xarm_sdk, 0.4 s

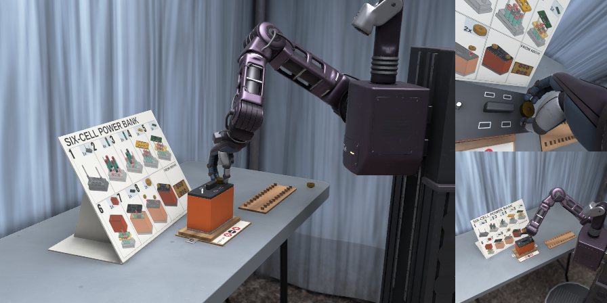R 452 -17 123, 0 0 -100, 44 -90 0, 28, tips 9 19 104, 22 58 105, 6 62 106, -8 34 49, -18 34 44. Base. Camera 561 1273 505, -10 -97 -23, -100 9 3
arm.set_servo_cartesian([451.6, -17.2, 122.8, 179.9, 0.1, 26.0])
arm.set_gripper_position(297)
arm.move_thumb(8.9, 19.0, 103.8)
arm.move_index(21.9, 57.8, 105.0)
arm.move_middle(6.2, 61.7, 105.6)
arm.move_ring(-8.2, 34.0, 48.8)
arm.move_little(-18.4, 34.3, 44.2)
base.move(0.0, 0.0, 0.0)

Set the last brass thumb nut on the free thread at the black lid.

arm.set_servo_cartesian([451.8, -17.0, 136.1, 180.0, 0.1, 26.2])
arm.set_gripper_position(294)
arm.move_thumb(12.2, 18.9, 104.3)
arm.move_index(19.9, 60.4, 105.0)
arm.move_middle(5.1, 59.7, 105.5)
arm.move_ring(-8.2, 33.3, 53.9)
arm.move_little(-18.4, 33.4, 48.1)
